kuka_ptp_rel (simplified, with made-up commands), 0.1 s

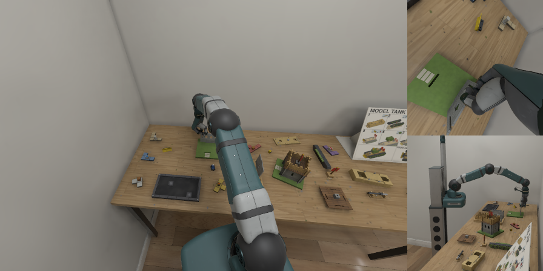R joints -1 58 58 60 -62, 688 -15 868, -23 -53 -81, 40 71 -58, 0, tips 34 36 106, 20 35 106, 6 43 74. Torso joints 598. Base. Camera 19 154 1552, 68 -17 -71, -24 -97 0

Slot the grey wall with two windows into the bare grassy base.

PTP_REL {A1 0.03, A2 0.01, A3 0.08, A4 -0.10, A5 -0.03}
